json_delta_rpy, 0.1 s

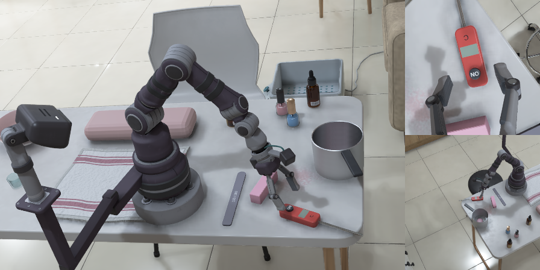R 299 25 63, 35 1 -94, -15 -99 -7, 53. Camera 712 -852 908, -46 69 -56, 88 44 -19

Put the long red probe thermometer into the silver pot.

{"arm": {"position": {"x": 1.9, "y": -0.4, "z": -9.7}}}
